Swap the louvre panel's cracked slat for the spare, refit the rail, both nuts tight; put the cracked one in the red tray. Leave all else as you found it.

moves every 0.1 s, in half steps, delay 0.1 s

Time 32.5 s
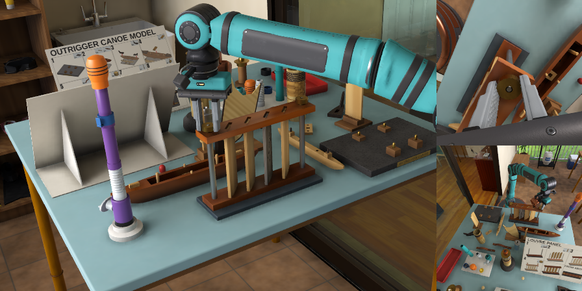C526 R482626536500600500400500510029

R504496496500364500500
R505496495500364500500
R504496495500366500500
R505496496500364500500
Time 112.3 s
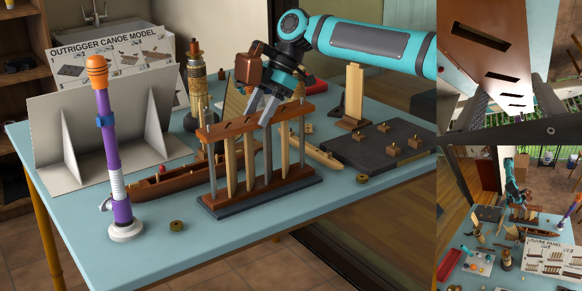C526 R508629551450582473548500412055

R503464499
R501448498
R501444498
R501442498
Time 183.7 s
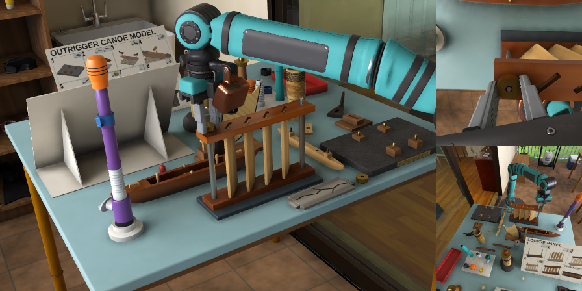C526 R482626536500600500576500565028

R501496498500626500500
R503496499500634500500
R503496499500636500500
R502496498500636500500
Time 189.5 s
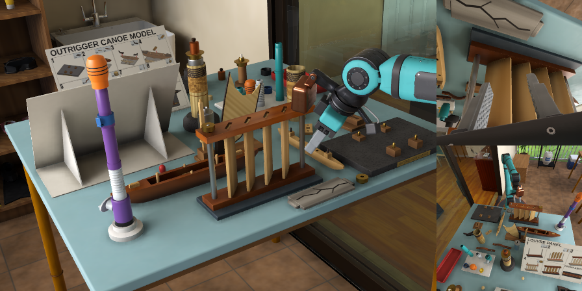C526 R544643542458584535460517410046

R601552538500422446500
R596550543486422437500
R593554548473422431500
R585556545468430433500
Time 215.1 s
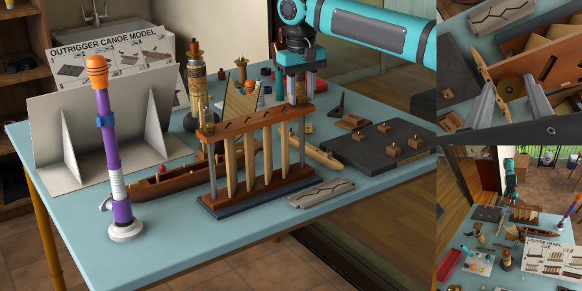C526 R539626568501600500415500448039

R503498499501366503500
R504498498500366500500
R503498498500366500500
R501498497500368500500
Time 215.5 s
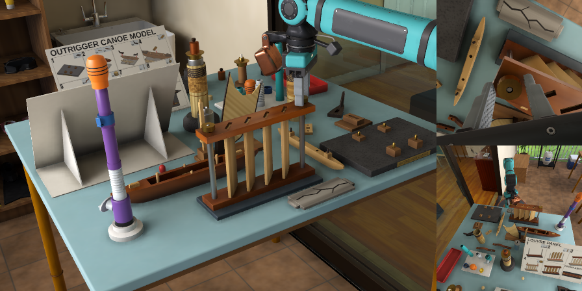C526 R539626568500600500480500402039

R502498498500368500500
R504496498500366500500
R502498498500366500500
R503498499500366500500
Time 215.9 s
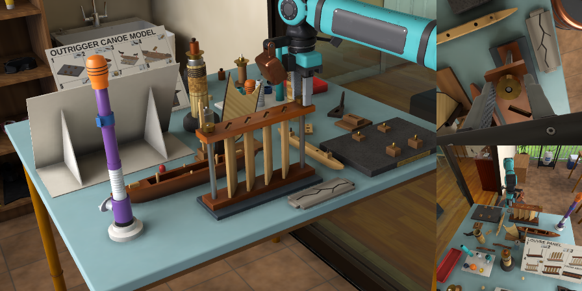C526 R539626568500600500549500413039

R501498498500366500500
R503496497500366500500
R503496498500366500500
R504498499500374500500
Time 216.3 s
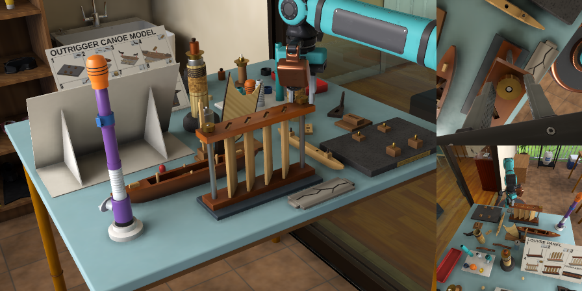C526 R539626568499600500597501475039

R502498500500396498500
R502498498500426498461
R502496498500460500500
hold
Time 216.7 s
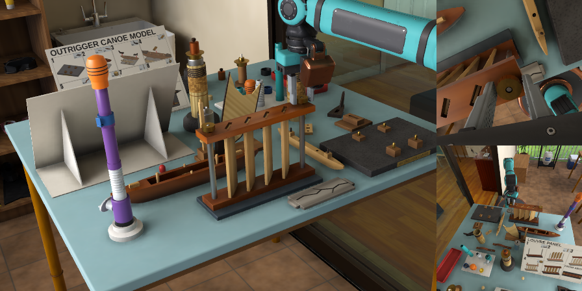C526 R539626568500600500594500534029

hold
R503496497
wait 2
R503496497500546500500
R503496497500590500500
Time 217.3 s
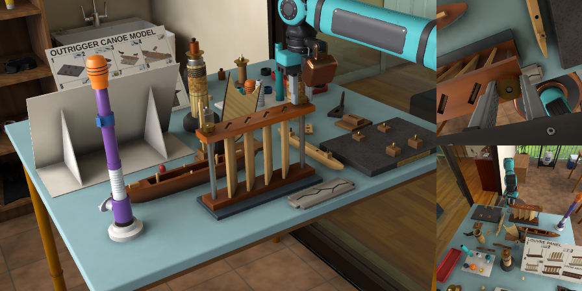C526 R539626568500600500593500537029

R503496497500624500500
R502496498500632500500
R504496498500636500500
R503496497500636500500
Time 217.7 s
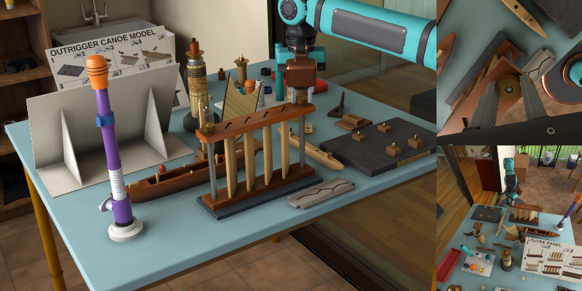C526 R539626568500600500594500467029

R504496498500634500500
R503496498500634500500
R503496497500634500500
R504496498500634500500
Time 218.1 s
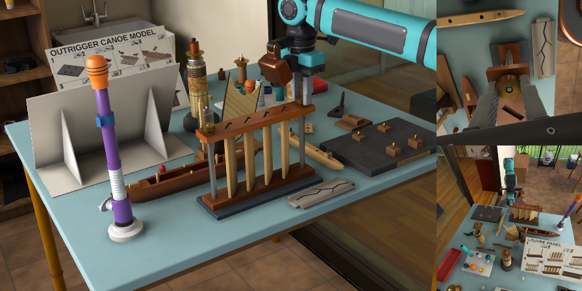C526 R539626568500600500549500413029

R503496497500634500500
R504496498500634500500
R504496498500634500500
R503496497500634500500
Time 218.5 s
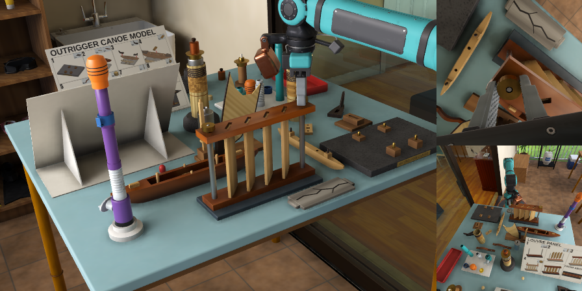C526 R539626568500600500461500408029

R504496498500634500500
R503496497500634500500
R504496498500634500500
R504496497500634500500
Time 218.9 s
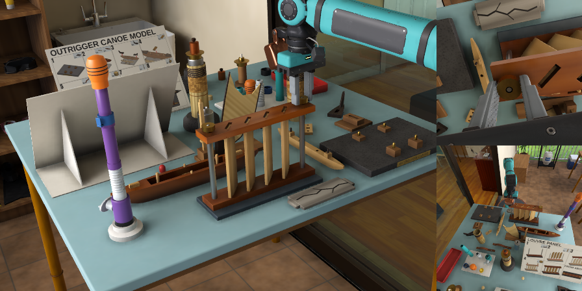C526 R539626568500600500410500456029

R503496497500634500500
R504496498500634500500
R504498497500634500500
R504498499500634500500
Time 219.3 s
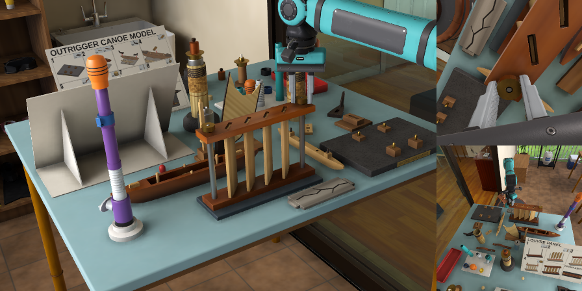C526 R539626568500600500406500535029

R503498498500634500500
R503498497500632500500
R504498498500632500500
R503498497500634500500
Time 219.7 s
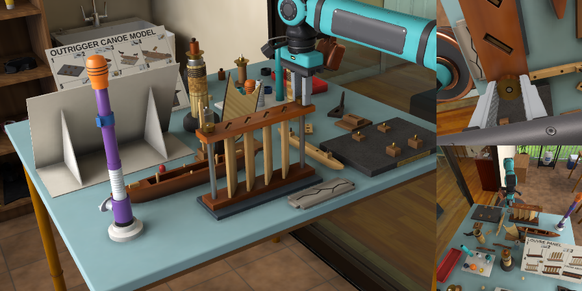C526 R539626568500600500470500596029

R502498498500618500500
R504496498500594500510
R504496497500560500500
hold
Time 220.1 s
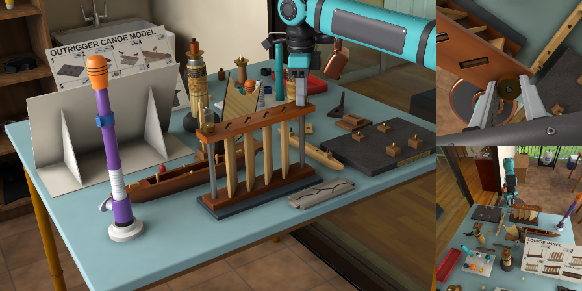C526 R539626568500600500537500593039

R502498499500482500500
R502498499500430500500
R502498499500390500500
R501498498501372502500
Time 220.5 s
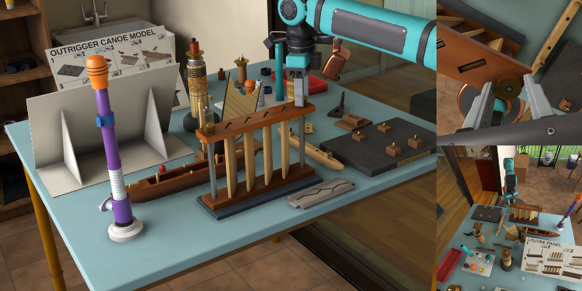C526 R539626568500600500521500598039

R502498498500366502500
R502498498502366500500
R503498497502366501500
R504498497500366500500
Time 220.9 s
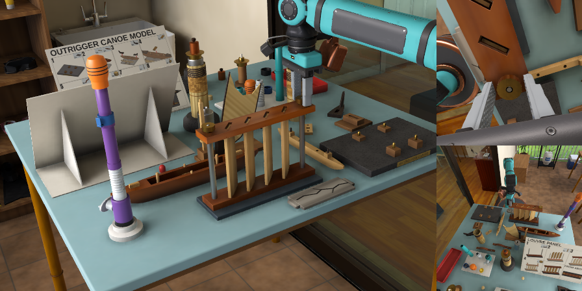C526 R539626568500600500444500583039

R504496498500366500500
R503496500500366500500
R502496499501366502500
R503498497500366500500
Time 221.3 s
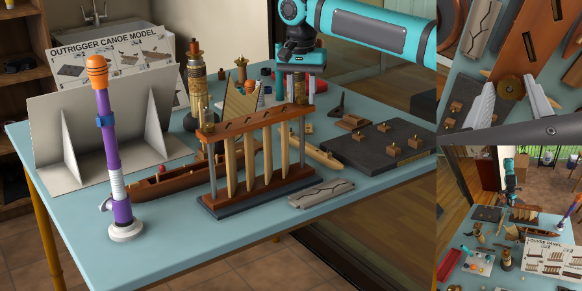C526 R539626568500600500403500526039

R504498498502366500500
R502498498502366500500
R503496499500366500500
R502498497500368500500
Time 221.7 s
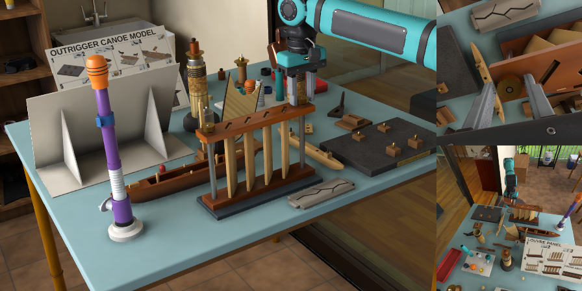C526 R539626568500600500421500439039

R503498497500368500500
R503498498500366500500
R504496498500366500500
R502498500498366500500
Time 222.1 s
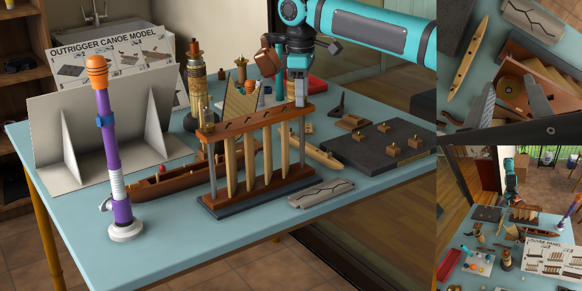C526 R539626568500600501490501401039

R502498498498366500500
R502498498500366500500
R503496499500366500500
R504496498500366500500
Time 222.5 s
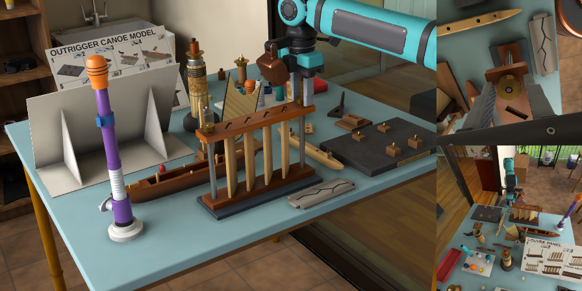C526 R539626568500600500557500418039

R501498499500366500500
R502498499500366500500
R501498497500374500500
R504496497500398500500
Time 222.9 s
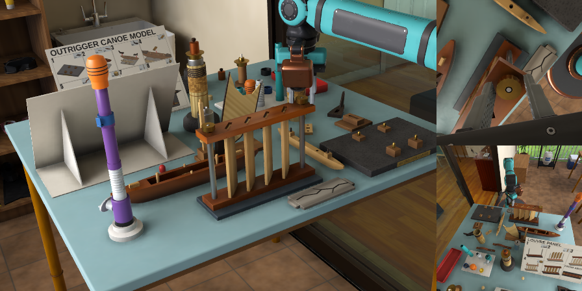C526 R539626568499600500600501495039

R502498498500426500461
R502496498500460498500
R503498499
hold
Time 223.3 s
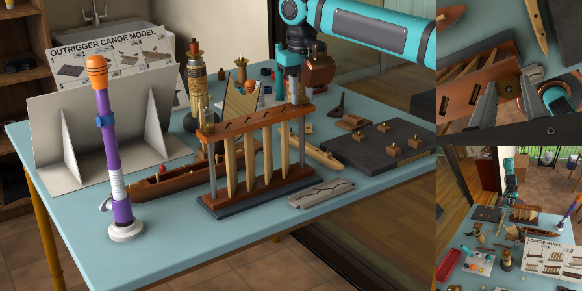C526 R539626568500600500593500537029

hold
R503498499500500500500
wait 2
R503498499500546500500
R503498499500592500500
R503498499500626500500
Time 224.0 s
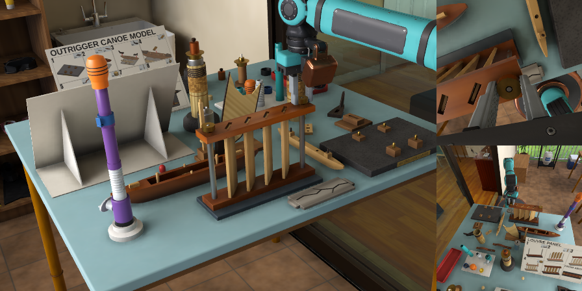C526 R539626568500600500595500532029

R502498498500634500500
R504498498500636500500
R504498499500636500500
R504498498500636500500
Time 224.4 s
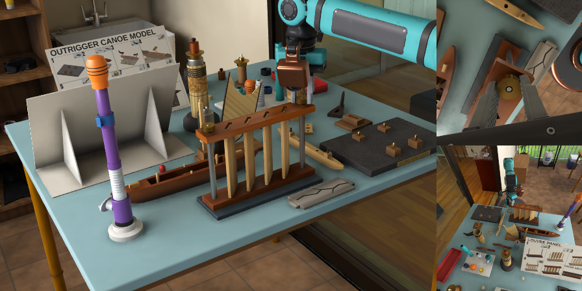C526 R538626568500600500590500456029

R504498499500636500500
R504498498500636500500
R504498497500636500500
R505498497500636500500
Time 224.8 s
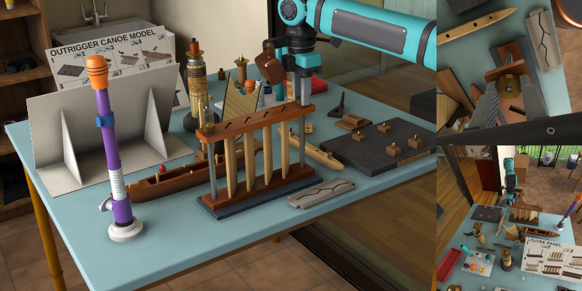C526 R538626568500600500528500404029

R504498498500636500500
R504498498500636500500
R503498497500636500500
R503498498500636500500
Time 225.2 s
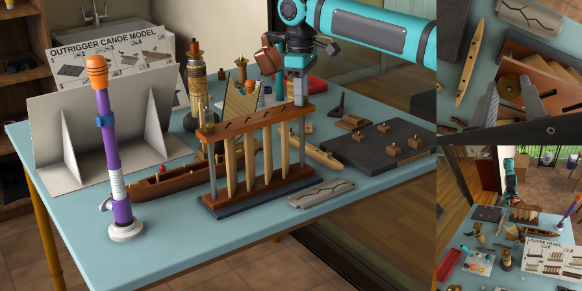C526 R538626568500600500440500420029

R503498497500636500500
R504498498500630500500
R503498497500616500500
R503498496500600500500
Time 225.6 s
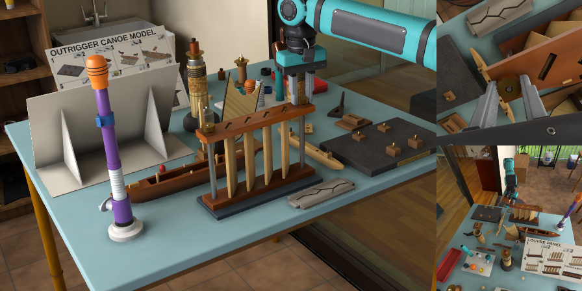C526 R539626568500600500402500479029

R504498496500590500500
R504498498500586502500
R503498497500586502500
R503498497500578500500
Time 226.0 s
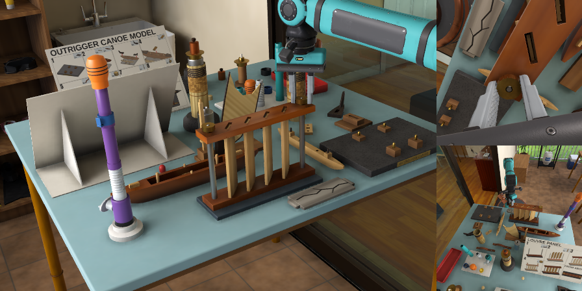C526 R539626568500600500410500543029

R503498496500552500500
hold
hold
hold
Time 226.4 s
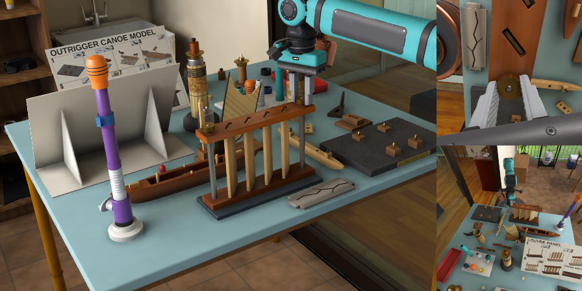C526 R539626568500600500425500567029

R503498497500524500500
R503498497500546500500
R503498497500564500500
R503498497500564500500
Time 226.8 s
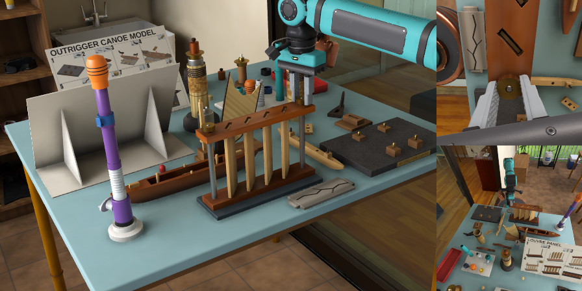C526 R539626568500600500434500575029

R502498497500546500500
R504498498500524500500
hold
hold
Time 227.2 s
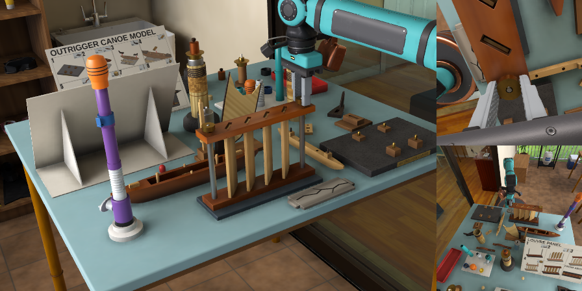C526 R538626568500600500458500591028

hold
R503498497500500500518
hold
hold
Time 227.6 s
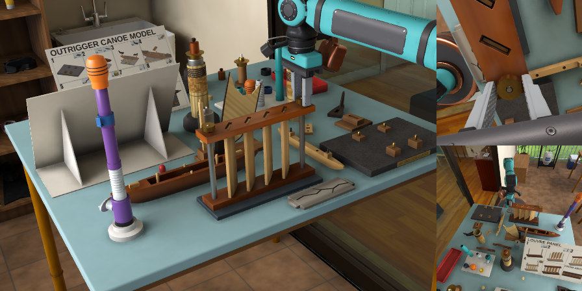C526 R539626568500600500459500591045

hold
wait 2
R503498499500500500460
R503498499500500500460
R503498499500500500466
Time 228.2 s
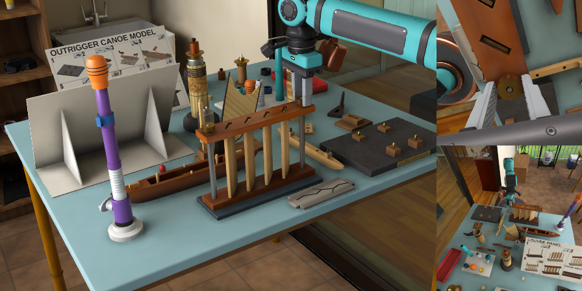C526 R539626568500600500459500591028

hold
R503496497500502500500
R503496497500508500500
R503496497500514500500
R503496497500518500500
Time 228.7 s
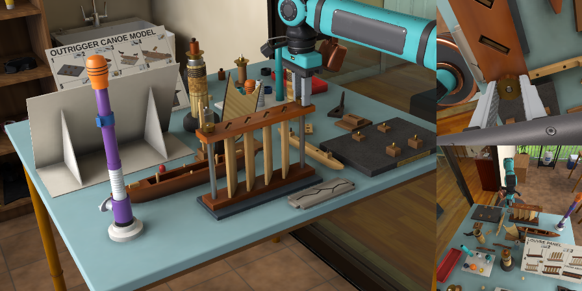C526 R539626568500600500462500592028

R503496497500516500500
R503496497500514500500
R503498499500500500500
hold
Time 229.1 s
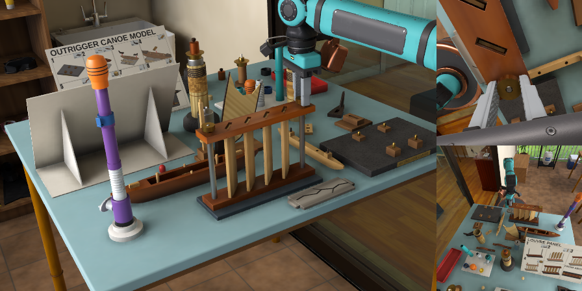C526 R539626568500600500468500595028

hold
hold
hold
R503498499500498500518
hold
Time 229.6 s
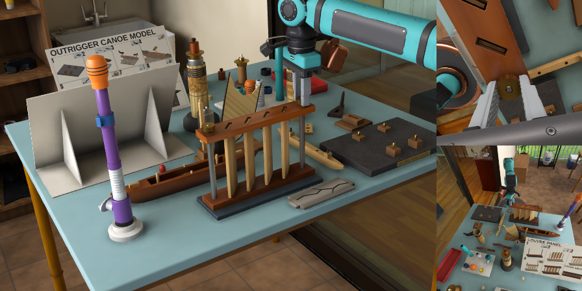C526 R539626568500600500467500594034

hold
hold
R503496497
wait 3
R503470499
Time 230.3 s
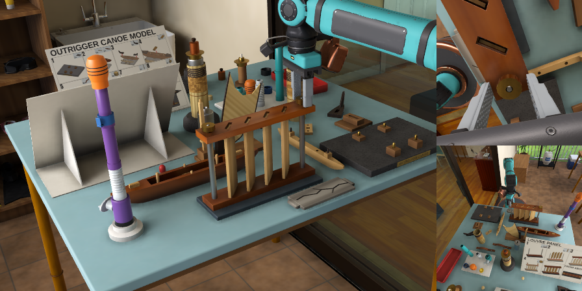C526 R539626568500600500466500594046

R503446497502494501504
R510440495509466503500
R520456492517432506508
R526480489524404510500
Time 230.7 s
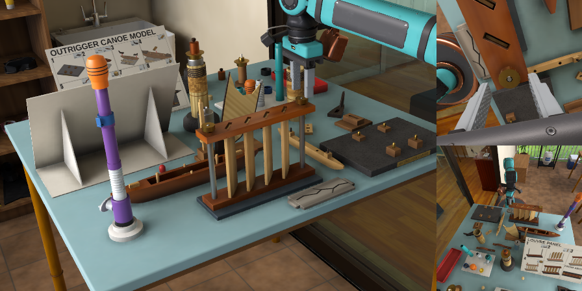C526 R539619568499600503456497590054

R530502487528388511505
R530516485530382511500
R529520485530380511505
R529520486532380511500
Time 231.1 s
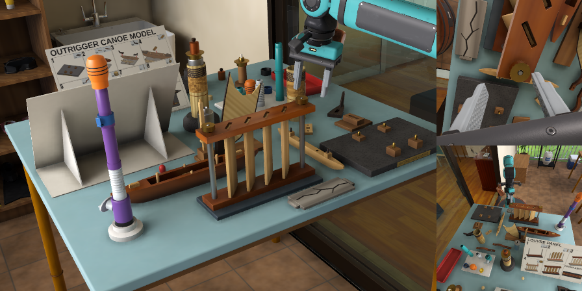C526 R544620565485598515408481533064

R528520484532382512504
R526520482530384512500
R527518481530388511505
R525518479528388511500
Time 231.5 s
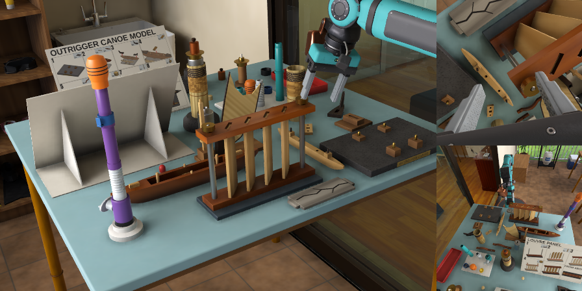C526 R549624563467593515411475461073

R527518477528390510500
R527522477527390511504
R528530477527392512500
R528542477525392514500
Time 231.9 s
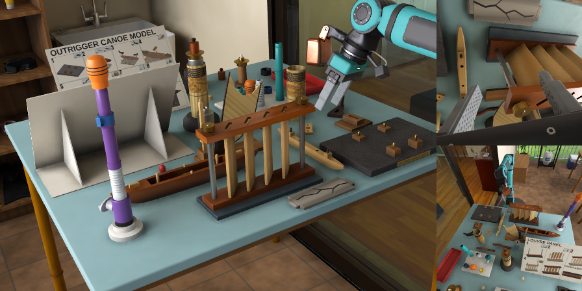C526 R553627559456590505450480416077

R528560475523394515500
R530580475522396517500
R529606474518400520500
R529622475513408521503
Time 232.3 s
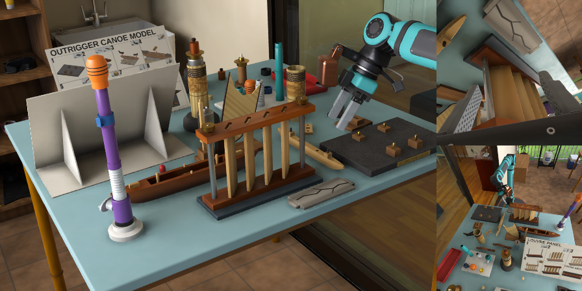C526 R558638555450585487512492401077

R522618480509432516500
R513600486505458510500
R506566492503480504500
R505538496
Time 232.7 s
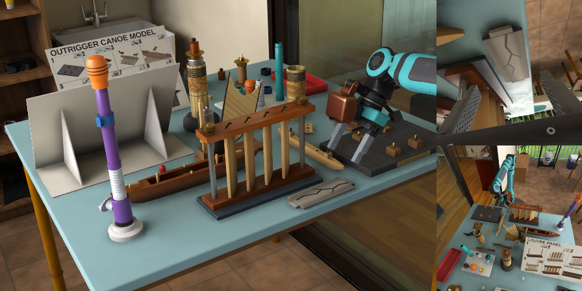C526 R561658552449582472549501413080

hold
R501504498
hold
hold
hold
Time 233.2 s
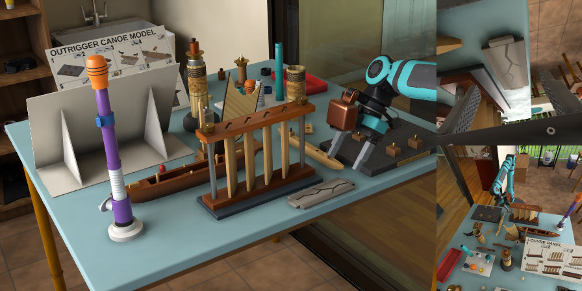C526 R561662552450582471550501414080

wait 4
R499500497
hold
hold
hold
R503518499
R503538499
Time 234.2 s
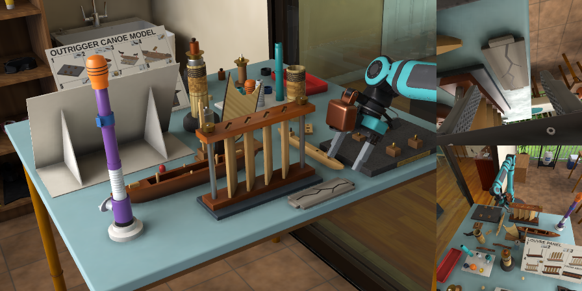C526 R561662552450582471550500414080

R503554499
R501558498
R501552498
R501542498
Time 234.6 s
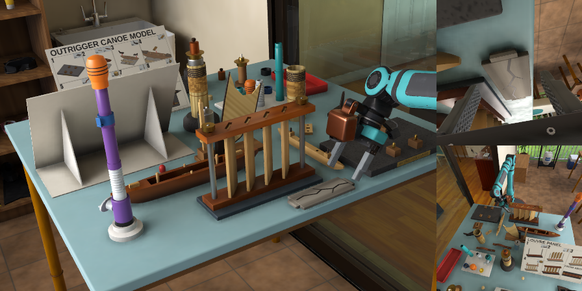C526 R561670552450582471550500414080

R501528498
R501516498
hold
hold
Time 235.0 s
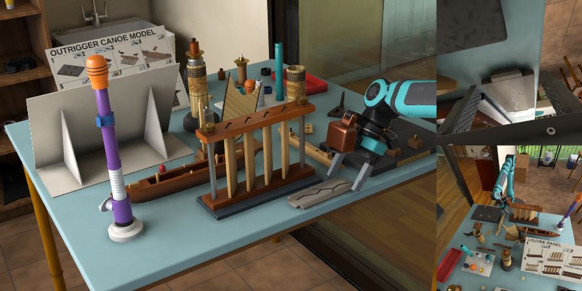C526 R561676552450582471550500414080

hold
R501498498500500500460
R501498498500500500460
R501498498500500500460
